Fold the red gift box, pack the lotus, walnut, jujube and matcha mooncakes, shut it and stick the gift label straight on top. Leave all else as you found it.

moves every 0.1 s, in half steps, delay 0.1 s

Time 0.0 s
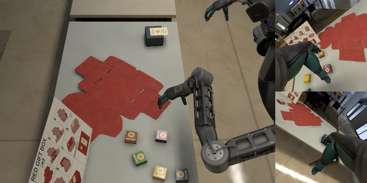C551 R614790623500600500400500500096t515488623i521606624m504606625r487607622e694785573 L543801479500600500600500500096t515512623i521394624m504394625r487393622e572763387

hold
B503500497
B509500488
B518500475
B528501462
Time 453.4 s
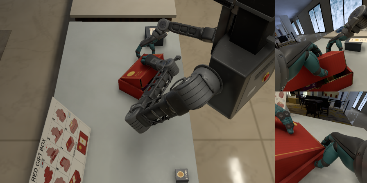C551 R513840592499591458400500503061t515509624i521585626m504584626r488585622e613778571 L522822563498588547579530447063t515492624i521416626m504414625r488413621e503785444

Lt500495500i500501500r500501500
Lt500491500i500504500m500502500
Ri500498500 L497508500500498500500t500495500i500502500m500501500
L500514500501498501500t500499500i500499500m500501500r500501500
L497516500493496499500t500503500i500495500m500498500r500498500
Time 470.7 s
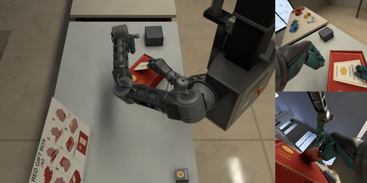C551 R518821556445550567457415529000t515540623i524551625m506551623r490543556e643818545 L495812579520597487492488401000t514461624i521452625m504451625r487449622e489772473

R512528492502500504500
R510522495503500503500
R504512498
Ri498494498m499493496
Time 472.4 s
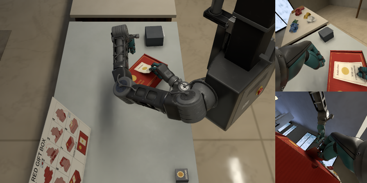C551 R520827555443547567459413526000t515540623i523551626m505551623r490543556e645818545 L495812579520597487492488401000t514461624i522452625m504451625r487449622e489772473

R500500503
R502500504500496500500 Li500498500
hold
hold
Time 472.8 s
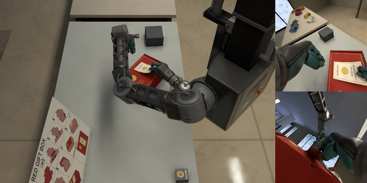C551 R521827556441547565458413525000t515540623i523551626m505551623r490543556e647817547 L495812579520597487492488401000t514461624i522452625m504451625r487449622e489772473

Li500498500
hold
L501502499
L514514491501500501500
L526530481503502506500
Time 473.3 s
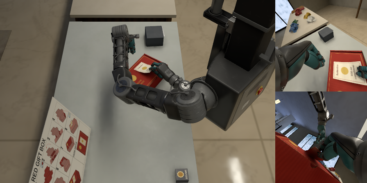C551 R521827556441547565458413525000t515540623i523551626m505551623r490543556e647817547 L495812579520597487492488401000t514461624i521452625m504451625r487449622e489772473

L536542473504502507500
L537548472504502507500
L537548475506502508500
L533546476507502510500
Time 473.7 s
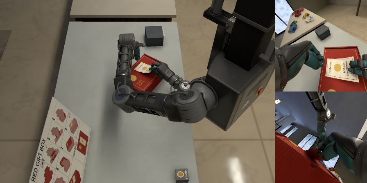C551 R521827556441547565458413525000t515540623i523551626m505551623r490543556e647817547 L501820575516598489492491401000t514461624i521452625m504451625r487449622e488779466

L530544479506502511500
L523540484506500511500
L512532492
L503524497
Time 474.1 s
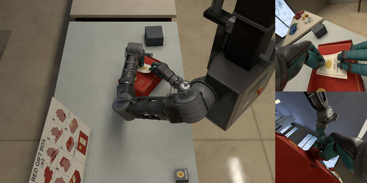C551 R521827556441547565458413525000t515540623i523551626m505551623r490543556e647817547 L507830570507600495491495400000t514461624i521452625m504451625r487449622e489785460

L500514500
hold
Rt501508497i499493497 L501510496t502484494i500505497m500502499
Lt504471487i498512493m501505497
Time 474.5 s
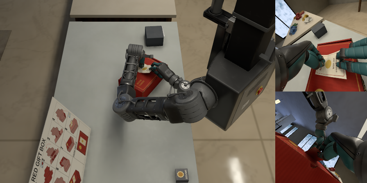C551 R521827556441547565458413525000t515540623i523551626m505551623r490543556e647817547 L507832570507600495491496400000t514461624i521452625m504452624r487449622e489786459

Rt501506498i499495498m500496497 Lt505466482i498515491m501507496
Rt500503499i499499499m500499499 Lt506468483
Rt500499500i500502500m500501500 Li498517491
Rt500497500i500504500m500503500 Lt506471484
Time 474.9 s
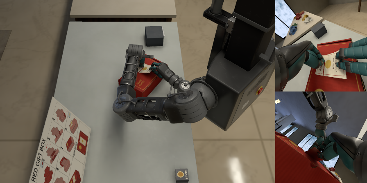C551 R521827556441547565458413525000t515539623i524551625m506551623r490543556e647817547 L508832570507600495491496400000t513456622i520451625m505451623r487449622e489786459

Rt500495500i500505500m500505500
Rt500490500i500512500m500510501r500498504 L500510497t506470484i498519491
Rt500489501m500509502r500499505
Rt500490501m501506502r500499505 Lt505474486i498516492m499507497
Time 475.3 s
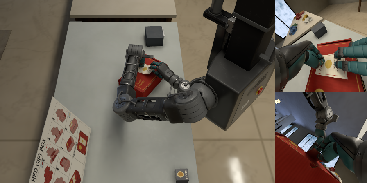C551 R520827556441547565458413525013t515532623i524560625m505559624r490541558e647817547 L507832570507600496492496400000t514455622i521451625m505451624r487449622e489786459

R501500499t500493501i500502500r500499506 Lt503482491i499510495m499504499
R507498496r500499505 Lt502491495i500505497m499501500
R515494490t500499500m500501500 Lt501500499i501500500m500498501
R525494482 Lt501502500i500498501m500498502
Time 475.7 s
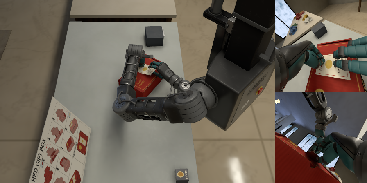C551 R521827555441547565458413525025t516523625i524564625m506563625r490540565e647817547 L507832570507600496491496400000t513456622i522451624m503451624r487449622e489786459

R537494475t499502499r500500501
R560494474t499504499 Lm499498502
R580492482t499506500e566478515
R602486496501500501500
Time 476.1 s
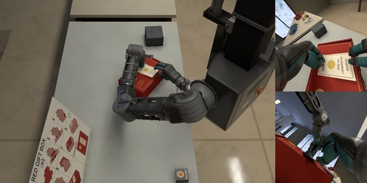C551 R531825551441548565458413525023t515526624i524564625m506564625r490540566e654816547 L507831570507600496491496400000t513458623i522451625m503451624r487449622e489786459

R608480507
R572484507t500501500 Lt500499499
R526494502500500500500 Lm500498502
Li501502500r500504500
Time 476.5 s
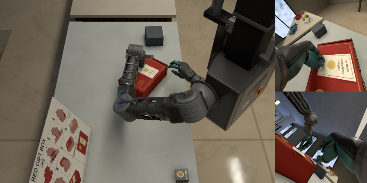C551 R548822552440547565458413525019t515530624i524564625m506564625r490540566e670808552 L508832571507600496492496400000t513459623i522451625m503452624r487449622e489786459

hold
R501500499
Lt500498500i500498501r500497500
R503500497
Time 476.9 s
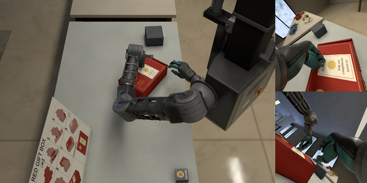C551 R548822552440547565458413525019t515530624i524564625m506564625r490540566e670807552 L507832571507600496491496400000t513459622i523452625m503452624r487453622e489786459

R503502497 Lr500497500
hold
hold
Li500499500
hold
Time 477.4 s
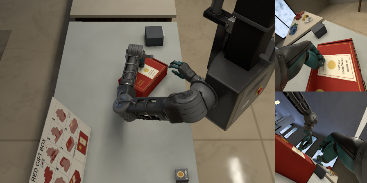C551 R548822552440547565458413525019t515530624i524564625m506564625r490540566e671807552 L507832571507600496491496400000t513459623i523451625m503452624r487449622e489786459

R504498501 L503504494
R507494507 L505490491
R512490514 L511484488500488500500m500498501
R515488519 L514482488502468504500
